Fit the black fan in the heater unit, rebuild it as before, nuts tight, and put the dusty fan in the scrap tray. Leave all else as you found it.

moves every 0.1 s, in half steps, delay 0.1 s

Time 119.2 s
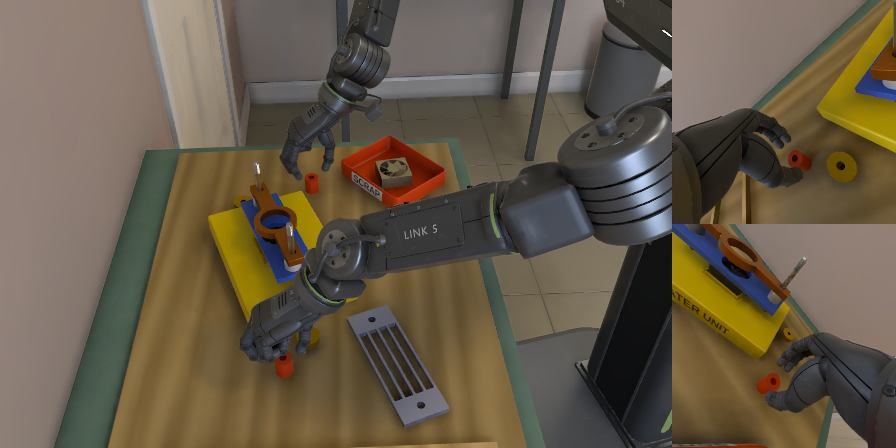C542 R485675483500600500405500470036t513516604i520564606m506564605r492534555l482532550e532588548 L477675388500600500600500510036t513485605i520437605m505437606r492466555l482467549e560591366

hold
R502512501 L504512500
R504526500t500503500i500496500m500497500 L504524500t500496500i500503500m500503500
R504534500t500505500i500494500m500495500 L504532500t500494500i500505500m500506500
R504530500i500494500m500495500e496516485 L504530500i500505500
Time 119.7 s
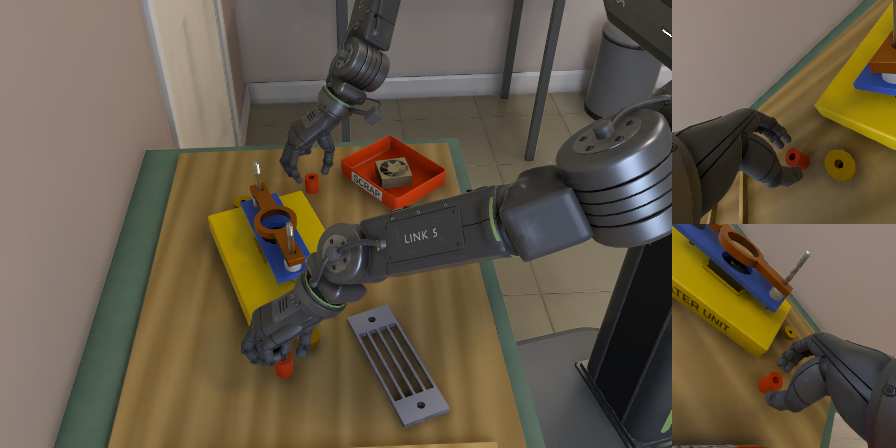C542 R485677483500600500405500470033t513517604i520562606m506563605r492534555l482532550e532589547 L477677388500600500600500510033t513483605i520438605m505438606r492466555l482467549e560592367

R504520500t500504500i500493500m500495500 L502518501t500495500i500505500m500506500
Rt500504500i500493500m500495500 Lt500495500i500506500m500506500
Rt500504500i500493500m500495500 L503502499t500495500i500506500m500506500
R502498501t500504500i500493500m500495500 Lt500495500i500506500m500506500
Rt500499500i500498499m500495500 Lt500497499i500501499m500502499
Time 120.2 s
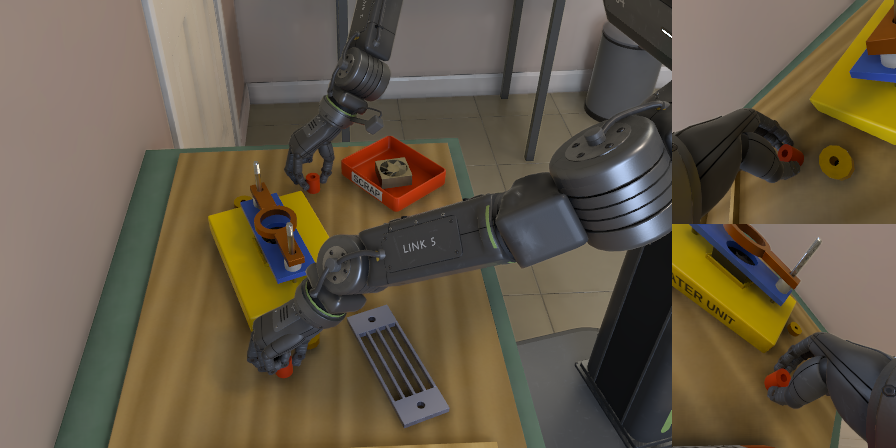C542 R485681483500600500405500470019t513522605i520553606m506555605r492534555l482532550e532591546 L477681388500600500600500510019t513477605i520446606m505446606r492466555l482467549e560595369

Rm500494500 Lt500492498i499503499m500503498r500500499
Rt500504499i500496498m500499499 Lt501487496i499504498m500504497r500500497l501500498
Rt501510498i500494499m499499499r500500499l501500499 Lt501486496i499506499m500506498
Rt501514497i499493499m499498498r500500497l501500498 L504498500i499507498m500506498
Rt501512498 Lr500500498l500500498
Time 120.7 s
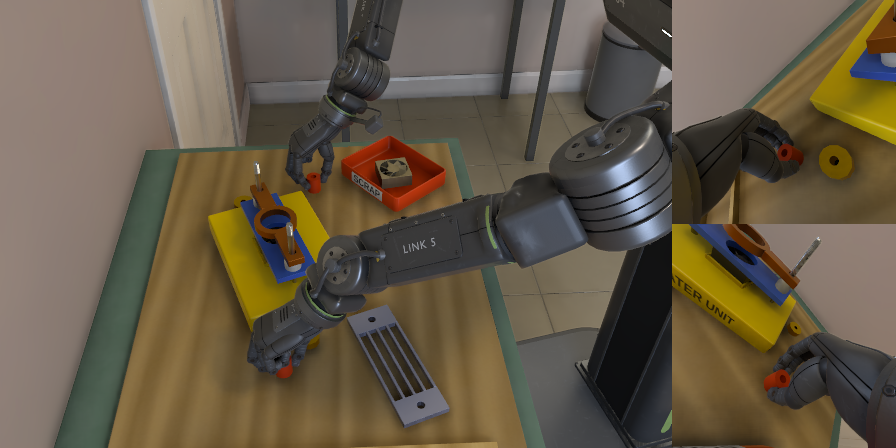C542 R485681483500600500405500470017t512521605i521551606m505552605r492534555l482532550e532591546 L477681388500600500600500510016t513475605i520446606m505447605r492466553l482467548e560595369

Ri498492498l501500498 Lr500500498
R503492499r500500498l501500498 L503490499m500507497r500500498l500500498
R502478501t502511497r500500498 L502476501
R502452501501498503500m500497499r500500498l500500498 L502452501r500500498l500499498e502466483
R503426499499494502500t502512497i499491497r500500498l500500498 L504426500e502448474
